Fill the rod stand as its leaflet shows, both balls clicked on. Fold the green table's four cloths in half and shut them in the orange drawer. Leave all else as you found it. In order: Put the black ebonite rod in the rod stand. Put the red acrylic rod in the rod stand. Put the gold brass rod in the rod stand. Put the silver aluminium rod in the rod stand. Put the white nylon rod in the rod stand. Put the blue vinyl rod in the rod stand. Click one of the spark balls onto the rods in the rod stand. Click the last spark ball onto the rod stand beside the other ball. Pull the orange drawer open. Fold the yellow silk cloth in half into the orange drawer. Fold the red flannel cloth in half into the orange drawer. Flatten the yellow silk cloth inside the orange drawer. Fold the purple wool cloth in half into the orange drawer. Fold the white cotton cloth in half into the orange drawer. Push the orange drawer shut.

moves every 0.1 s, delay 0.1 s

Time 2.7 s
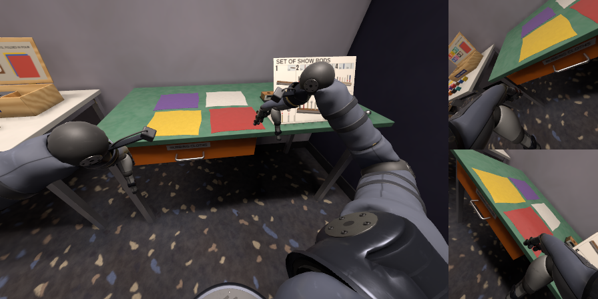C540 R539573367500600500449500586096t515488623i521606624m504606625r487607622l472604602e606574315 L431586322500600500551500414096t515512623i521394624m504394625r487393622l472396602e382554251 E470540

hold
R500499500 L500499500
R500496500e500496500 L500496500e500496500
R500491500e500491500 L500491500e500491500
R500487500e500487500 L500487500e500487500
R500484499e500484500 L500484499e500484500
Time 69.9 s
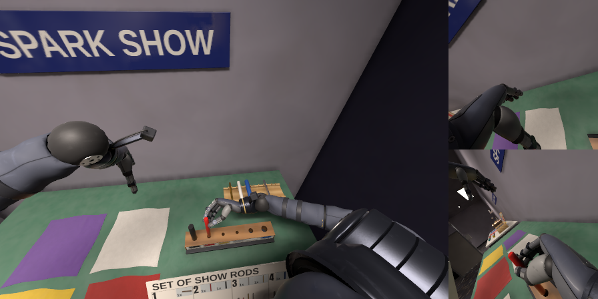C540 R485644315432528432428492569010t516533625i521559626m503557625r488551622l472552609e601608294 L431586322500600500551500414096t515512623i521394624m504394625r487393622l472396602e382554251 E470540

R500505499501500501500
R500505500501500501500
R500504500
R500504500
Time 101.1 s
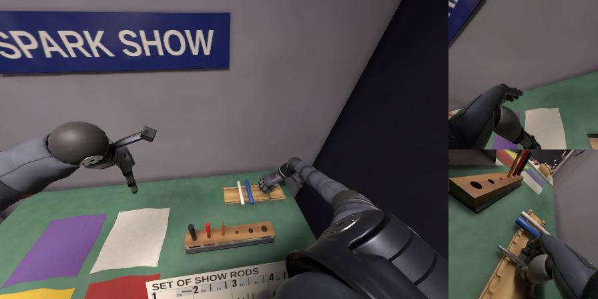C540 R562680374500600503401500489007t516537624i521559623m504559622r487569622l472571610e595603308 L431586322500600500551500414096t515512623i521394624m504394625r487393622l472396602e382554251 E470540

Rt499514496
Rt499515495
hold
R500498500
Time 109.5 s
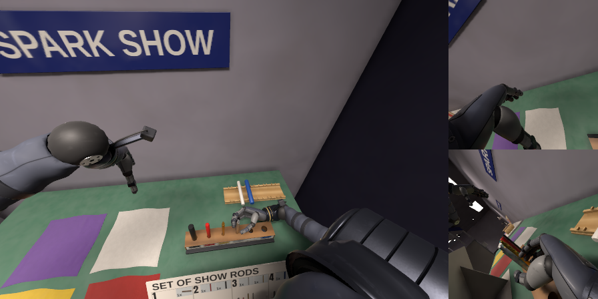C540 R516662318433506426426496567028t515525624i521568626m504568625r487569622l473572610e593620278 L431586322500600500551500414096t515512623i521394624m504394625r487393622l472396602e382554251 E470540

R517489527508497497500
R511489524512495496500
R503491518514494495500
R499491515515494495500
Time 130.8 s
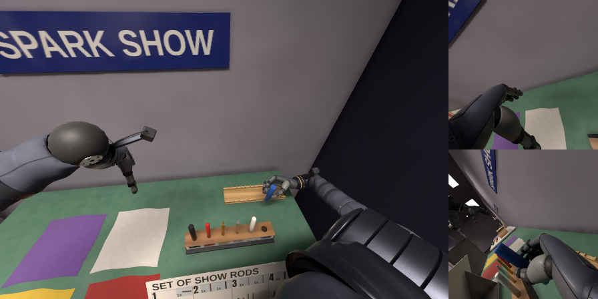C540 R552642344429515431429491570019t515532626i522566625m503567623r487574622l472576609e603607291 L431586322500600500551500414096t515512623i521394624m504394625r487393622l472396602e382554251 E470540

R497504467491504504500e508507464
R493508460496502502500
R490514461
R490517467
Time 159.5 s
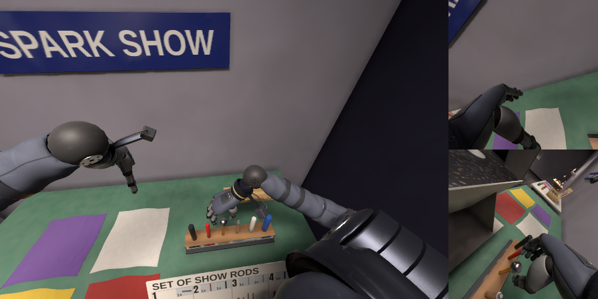C540 R500638314500600500403500475044t515518624i521576625m504576625r488576622l472578610e593612298 L431586322500600500551500414096t515512623i521394624m504394625r487393622l472396602e382554251 E470540

hold
hold
hold
hold
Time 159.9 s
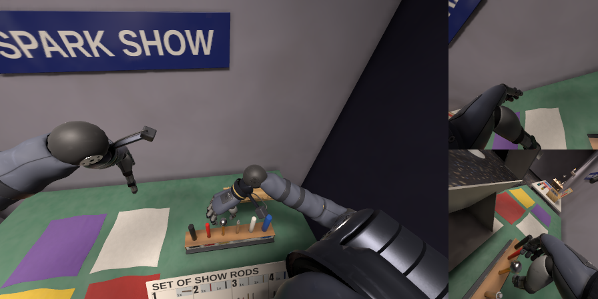C540 R500638314500600500403500475045t515517625i521576625m504576625r487577622l473578610e593612298 L431586322500600500551500414096t515512623i521394624m504394625r487393622l472396602e382554251 E470540

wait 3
R500507500
R500514500
R500517500
R500515500
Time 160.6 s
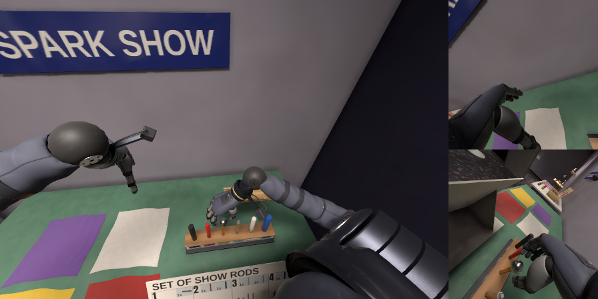C540 R500641314500600499403500475045t515517625i521576625m504576625r487577622l473578610e593612297 L431586322500600500551500414096t515512623i521394624m504394625r487393622l472396602e382554251 E470540

R500509500
R500503500
hold
hold
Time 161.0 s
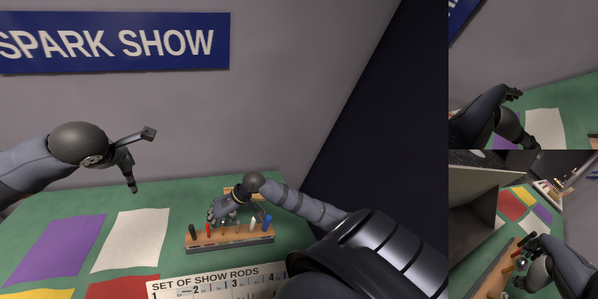C540 R500645314500600500403500475045t515517625i521576625m504576625r487577622l473578610e594613295 L431586322500600500551500414096t515512623i521394624m504394625r487393622l472396602e382554251 E470540

Rt500507500i500495500m500495500r500495500l500497499
hold
Rt500506500i500496500m500495500r500495500l500496500
Rt500505500i500496500m500495500r500495500l500494500
Rt500504500i500496500m500495500r500495500
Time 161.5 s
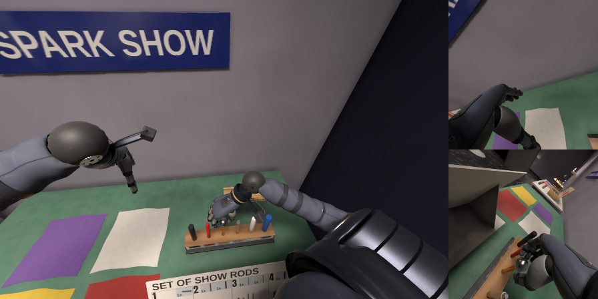C540 R500645314500600500403500475032t515524625i521571625m504571625r487571622l473574609e594613295 L431586322500600500551500414096t515512623i521394624m504394625r487393622l472396602e382554251 E470540

Rt500505500i500496500m500495500r500495500l500495500
Rt500500499i500496500m500501500r500495500l500495500
Rt500502499i500499500m500499500r500496500l500495500
Rt500507498i500499499m500498499
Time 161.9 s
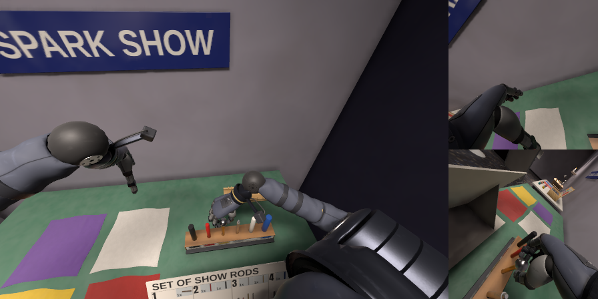C540 R500645314500600500403500475028t515525625i521568625m504568625r487564622l472567609e594613295 L431586322500600500551500414096t515512623i521394624m504394625r487393622l472396602e382554251 E470540

Rt501512498i500497499m500497499
Rt501509498
Ri500496499
Ri500495499m500496499
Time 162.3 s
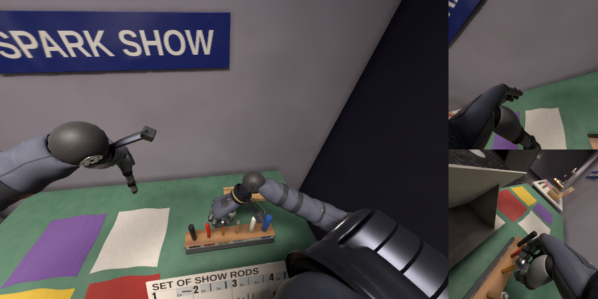C540 R500645314500600500403500475026t515528624i521569625m504568625r487563622l472565609e594613295 L431586322500600500551500414096t515512623i521394624m504394625r487393622l472396602e382554251 E470540

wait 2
R500495500t500509498
R500490500
R500487500i499495499e498500503
R500488500
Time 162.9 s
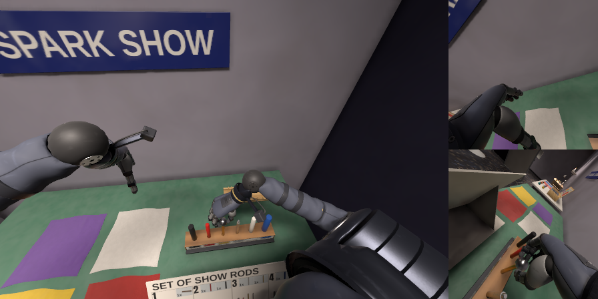C540 R500643314500600500403500475026t515528624i521568625m503568625r487563622l472565609e594613296 L431586322500600500551500414096t515512623i521394624m504394625r487393622l472396602e382554251 E470540

R500492500t500510498i500494499
Rm501496499
R500499499t500511498m501495499
Rr500499500
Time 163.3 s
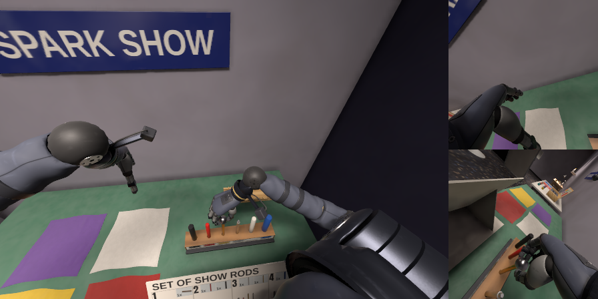C540 R500640315500600500403500475025t515528624i521568625m504568626r487563622l472565609e593613297 L431586322500600500551500414096t515512623i521394624m504394625r487393622l472396602e382554251 E470540

Rt501511497i499494498m500495498
hold
R500502500
R500507500
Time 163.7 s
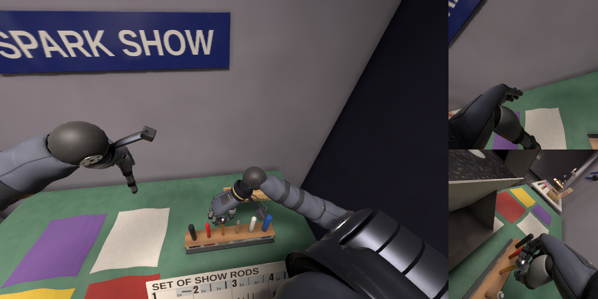C540 R500640314500600500403500475025t515528624i521568625m504568625r487562622l472565609e593613297 L431586322500600500551500414096t515512623i521394624m504394625r487393622l472396602e382554251 E470540

R500510500
R500511500
R500508500
R500504499
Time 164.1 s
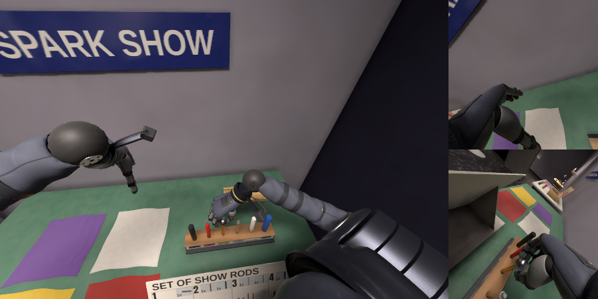C540 R500644315500600499403500475025t515528624i521568625m504568625r487562622l472565609e593613295 L431586322500600500551500414096t515512623i521394624m504394625r487393622l472396602e382554251 E470540

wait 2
R500500500
Rt500505499i500497499m500498499
Rt500499500i500499500m500499500
Rt500498500i500501500m500501500r500502500l500502500
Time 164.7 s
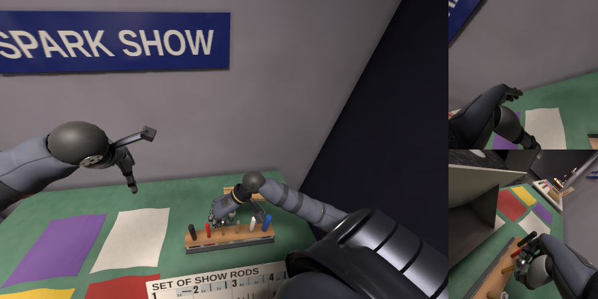C540 R500645314500600500403500475026t515527624i521568625m504568625r487562622l472565609e594613295 L431586322500600500551500414096t515512623i521394624m504394625r487393622l472396602e382554251 E470540

Rt500498500i500503500m500503500r500503500l500503500
Rt500497500i500504500m500505500r500505500l500505500
Rt500492500i500508500m500508500r500510500l500512500
Rt500492500i500506500r500510500l500512500
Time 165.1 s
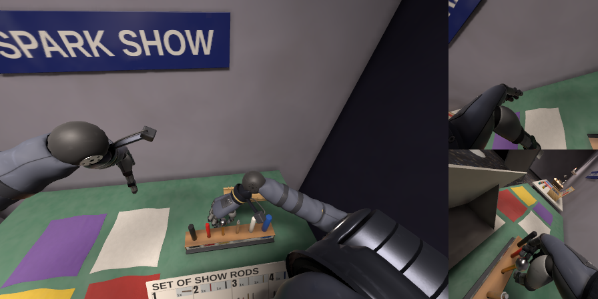C540 R500645314500600500403500475033t515524624i521572625m504572625r487566622l472569609e594613295 L431586322500600500551500414096t515512623i521394624m504394625r487393622l472396602e382554251 E470540

Rr500510500
hold
hold
hold
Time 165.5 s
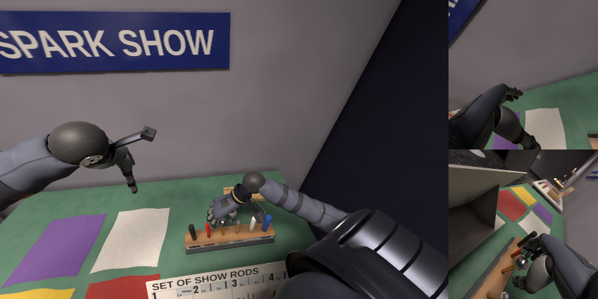C540 R500645314500600500403500475045t515517624i521577625m504577625r487578622l472580609e594613295 L431586322500600500551500414096t515512623i521394624m504394625r487393622l472396602e382554251 E470540

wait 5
R500488500
R501477500
R510469500
R522470500
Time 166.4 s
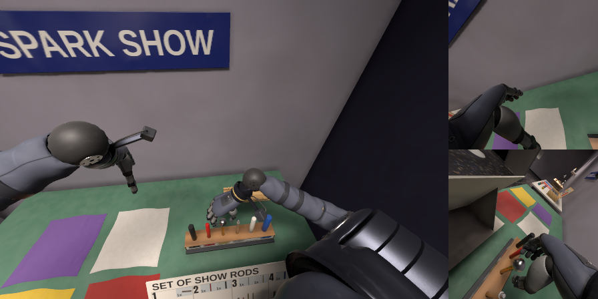C540 R500640314500600500403500475045t515517624i521577625m504577625r487578622l472580609e594612297 L431586322500600500551500414096t515512623i521394624m504394625r487393622l472396602e382554251 E470540

R533479499e530476491
R541490498e537474479
R545497498e538473470
R546500499e532478465
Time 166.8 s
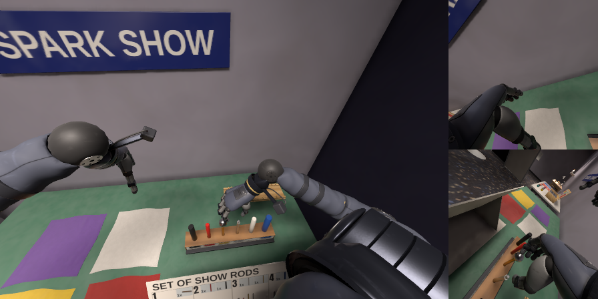C540 R513631314500600500403500475045t515517624i521577625m504577625r487578622l472580609e605603293 L431586322500600500551500414096t515512623i521394624m504394625r487393622l472396602e382554251 E470540

R545501499e524486460
R545501499e516494457
R545500499
R546500499
